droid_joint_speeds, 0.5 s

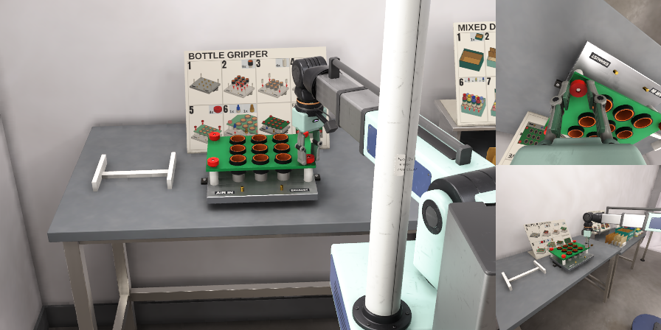R joints -17 89 103 103 0 -89 168, 687 197 111, 0 0 -100, -49 87 0, 28. Torso joints 698. Camera -847 385 923, 88 -2 -48, -4 -100 -3

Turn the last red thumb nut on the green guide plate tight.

[0.00, 0.00, 0.000, 0.000, 0.00, 0.00, -0.07, 0.55, 0.000]
